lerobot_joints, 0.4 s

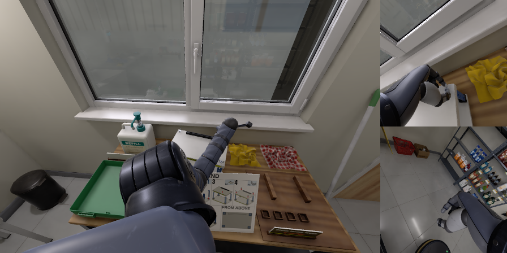R joints 88 10 -100 71 70 -110 142, 588 -105 340, 0 -1 -100, 13 -99 1, 7, tips 15 31 125, 16 62 125, 6 44 75, -9 41 66, -21 39 59. L joints 18 21 33 83 -13 -77 40, 482 622 215, 9 -2 -100, -26 -97 0, 8, tips 16 -30 124, 15 -63 125, 6 -44 74, -10 -40 66, -21 -39 59. Torso joints 867. Base. Head 72 39. Camera 77 82 830, 24 74 -63, 95 -31 0
{"right_j1.pos": 88.0, "right_j2.pos": 9.6, "right_j3.pos": -100.4, "right_j4.pos": 71.4, "right_j5.pos": 69.6, "right_j6.pos": -109.9, "right_j7.pos": 142.4, "right_grip.pos": 7, "right_thumb_x.pos": 15.2, "right_thumb_y.pos": 31.4, "right_thumb_z.pos": 124.5, "right_index_x.pos": 15.6, "right_index_y.pos": 62.1, "right_index_z.pos": 125.3, "right_middle_x.pos": 6.4, "right_middle_y.pos": 44.0, "right_middle_z.pos": 74.7, "right_ring_x.pos": -9.5, "right_ring_y.pos": 40.6, "right_ring_z.pos": 65.8, "right_little_x.pos": -20.9, "right_little_y.pos": 38.9, "right_little_z.pos": 59.2, "left_j1.pos": 18.4, "left_j2.pos": 20.9, "left_j3.pos": 33.0, "left_j4.pos": 82.7, "left_j5.pos": -12.7, "left_j6.pos": -77.4, "left_j7.pos": 39.8, "left_grip.pos": 8, "left_thumb_x.pos": 15.9, "left_thumb_y.pos": -30.3, "left_thumb_z.pos": 124.5, "left_index_x.pos": 15.2, "left_index_y.pos": -62.7, "left_index_z.pos": 125.3, "left_middle_x.pos": 6.2, "left_middle_y.pos": -43.7, "left_middle_z.pos": 74.4, "left_ring_x.pos": -9.5, "left_ring_y.pos": -40.4, "left_ring_z.pos": 65.5, "left_little_x.pos": -21.4, "left_little_y.pos": -39.0, "left_little_z.pos": 59.3, "t1.pos": 867.0, "forward.pos": 0.0, "left.pos": 0.0, "turn_left.pos": 0.0, "pan.pos": 72.0, "tilt.pos": 39.0}

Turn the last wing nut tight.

{"right_j1.pos": 88.0, "right_j2.pos": 9.6, "right_j3.pos": -100.4, "right_j4.pos": 71.3, "right_j5.pos": 69.6, "right_j6.pos": -109.9, "right_j7.pos": 142.3, "right_grip.pos": 7, "right_thumb_x.pos": 15.4, "right_thumb_y.pos": 31.4, "right_thumb_z.pos": 124.5, "right_index_x.pos": 15.5, "right_index_y.pos": 62.0, "right_index_z.pos": 125.3, "right_middle_x.pos": 6.3, "right_middle_y.pos": 43.9, "right_middle_z.pos": 74.7, "right_ring_x.pos": -9.5, "right_ring_y.pos": 40.6, "right_ring_z.pos": 65.1, "right_little_x.pos": -20.6, "right_little_y.pos": 38.9, "right_little_z.pos": 59.3, "left_j1.pos": 8.7, "left_j2.pos": 35.7, "left_j3.pos": 28.0, "left_j4.pos": 79.3, "left_j5.pos": 29.4, "left_j6.pos": -67.4, "left_j7.pos": -11.0, "left_grip.pos": 7, "left_thumb_x.pos": 14.8, "left_thumb_y.pos": -32.0, "left_thumb_z.pos": 124.3, "left_index_x.pos": 15.3, "left_index_y.pos": -62.3, "left_index_z.pos": 124.9, "left_middle_x.pos": 6.1, "left_middle_y.pos": -43.6, "left_middle_z.pos": 74.3, "left_ring_x.pos": -9.6, "left_ring_y.pos": -40.4, "left_ring_z.pos": 65.1, "left_little_x.pos": -21.1, "left_little_y.pos": -39.2, "left_little_z.pos": 58.7, "t1.pos": 866.7, "forward.pos": 0.0, "left.pos": 0.0, "turn_left.pos": 0.0, "pan.pos": 71.9, "tilt.pos": 39.0}
